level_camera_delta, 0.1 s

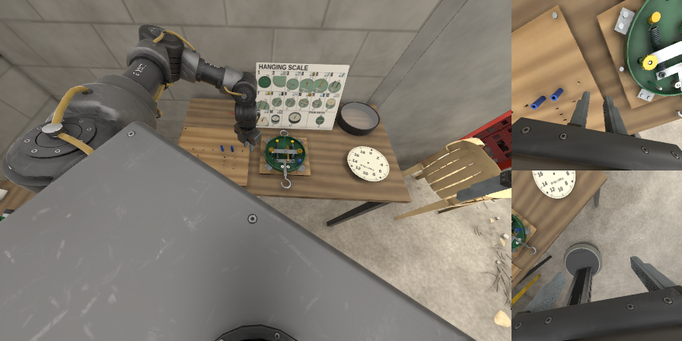R 458 317 74, 0 100 0, 83 0 -56, 110. L -32 643 451, 0 100 1, 76 0 -65, 24. Base. Head 34 63. Camera 725, 0 89 45, 100 0 0

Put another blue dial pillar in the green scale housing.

R501500500500500500500 L445500512499494501500 B500500500 E500500
